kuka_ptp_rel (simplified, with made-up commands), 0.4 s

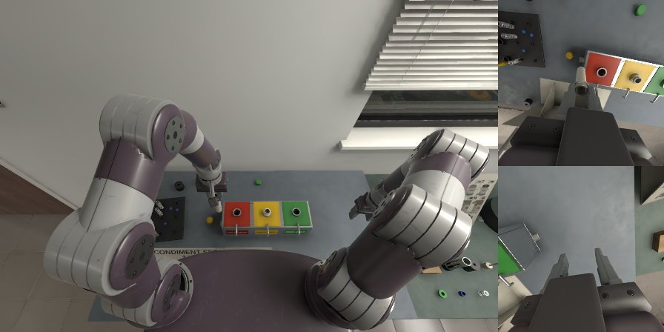R joints 42 34 45 85 3 15 -38, 332 -426 950, 1 0 -100, -11 -99 -1, 52. L joints -14 10 45 103 -2 23 16, 362 117 1055, -1 1 -100, 1 -100 -1, 23. Torso joints 873. Base. Head 0 55. Camera 15 -2 1738, 57 0 -82, 0 -100 0

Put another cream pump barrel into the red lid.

R: PTP_REL {A1 -0.07, A2 -0.10, A3 0.04, A4 0.11, A5 -0.08, A6 -0.07, A7 0.15}
L: PTP_REL {A1 -9.21, A2 4.50, A3 -0.74, A4 -4.33, A5 0.12, A6 0.55, A7 9.11}
L: GRIP(19.0)
